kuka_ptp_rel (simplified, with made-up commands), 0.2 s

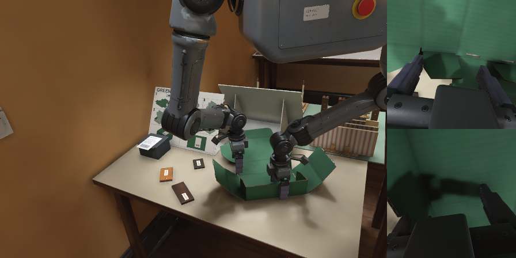R joints 5 13 -72 73 -15 -60 -3, 184 -12 794, 3 0 -100, 100 -3 2, 94. L joints 1 17 -38 81 -35 -66 -22, 315 121 847, 2 0 -100, -100 7 -2, 94. Torso joints 692. Base. Camera -652 326 1565, 88 -4 -48, -10 -99 -11

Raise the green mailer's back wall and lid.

R: PTP_REL {A1 -0.02, A2 0.07, A3 0.01, A4 0.07, A5 -0.01, A6 -0.02, A7 0.01}
R: GRIP(94.0)
L: PTP_REL {A1 -2.52, A2 1.01, A3 0.63, A4 4.19, A5 -1.01, A6 -1.68, A7 1.32}
